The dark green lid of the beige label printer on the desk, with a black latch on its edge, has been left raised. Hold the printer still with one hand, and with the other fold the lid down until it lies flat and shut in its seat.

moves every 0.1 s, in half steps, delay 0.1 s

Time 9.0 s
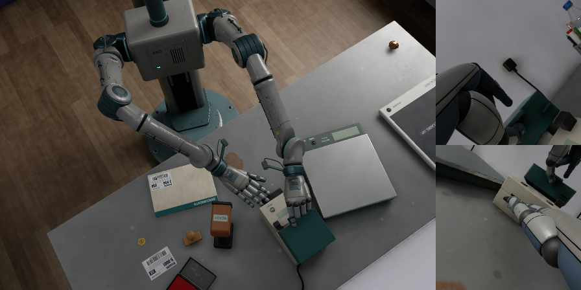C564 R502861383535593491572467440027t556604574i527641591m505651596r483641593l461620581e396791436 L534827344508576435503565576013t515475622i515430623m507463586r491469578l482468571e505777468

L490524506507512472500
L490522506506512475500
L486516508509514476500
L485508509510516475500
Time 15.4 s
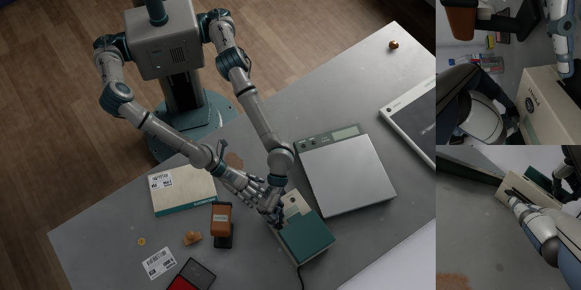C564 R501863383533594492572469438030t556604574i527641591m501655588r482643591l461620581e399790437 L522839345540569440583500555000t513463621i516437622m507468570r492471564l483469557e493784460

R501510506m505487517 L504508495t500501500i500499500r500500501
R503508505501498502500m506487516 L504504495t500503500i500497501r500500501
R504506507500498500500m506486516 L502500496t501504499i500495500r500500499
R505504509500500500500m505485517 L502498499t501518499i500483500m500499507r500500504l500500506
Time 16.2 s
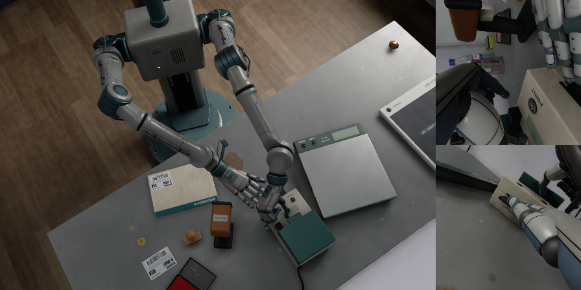C564 R502860382536593490571465439025t556604574i527641591m506646601r482643591l461620581e397790437 L522837346540569440583500556034t515489622i515414623m507466580r492470573l483469564e492782461

R460472546m501493506 L484450543m499498505l500499502
R449464550m499495504 L484438547r500499503l500499502
R449462548m498507493 L490438548m500500502l500499505
R455468544m497508492 L501446544m500500501
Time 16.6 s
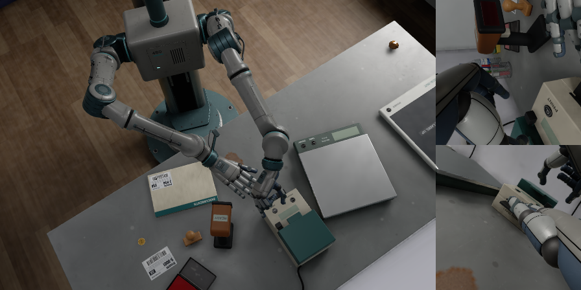C564 R492853392536593491571466439022t556604574i527641591m507640607r482643591l461620581e381785436 L519824357540569440583500556035t515490621i515415623m506464586r492469578l482468568e486766471

R460474539m498509491 L504454537l500500502
R467482530m499505494 L505462527l500500501
R476486522 L504472521
R487494513 L505486511
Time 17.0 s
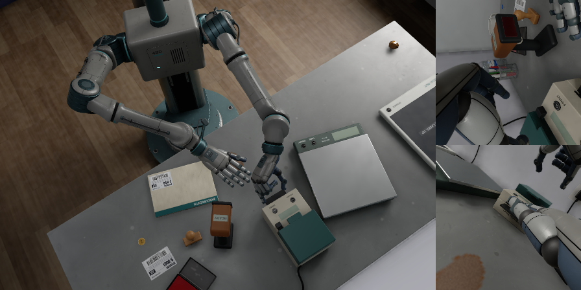C564 R485848399536593491571466439026t556604574i527641591m505649597r482643591l461620581e372781438 L520816363540569440583500556035t515490621i515415623m506464586r492468578l482468570e484760476

hold
hold
hold
hold
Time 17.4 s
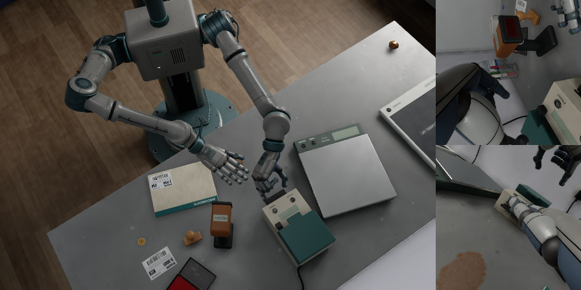C564 R485848399536593491572466439027t556604574i527641591m505649597r482643591l461620581e372781438 L520815364540569440583500556035t515490621i515415623m506464586r492468578l482468570e484759477

hold
hold
R500500500
hold
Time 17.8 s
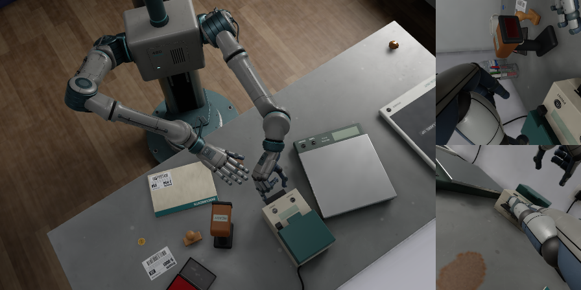C564 R485848399536593491572466439027t556604574i527641591m505649597r482643591l461620581e372781438 L520815364540569440583500556035t515490621i515415623m506464586r492468578l482468570e484759476

hold
hold
hold
hold
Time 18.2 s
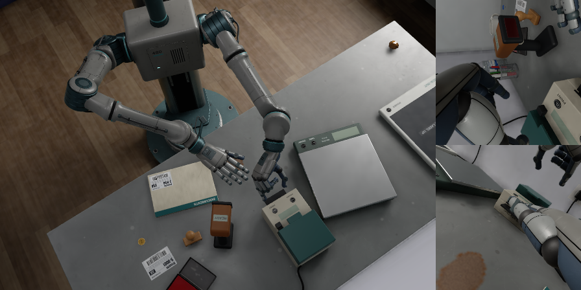C564 R485848399536593491572466439027t556604574i527641591m505649597r482643591l461620581e372781438 L520815364540569440583500556035t515490621i515415623m506464586r492468578l482468570e484759476

done
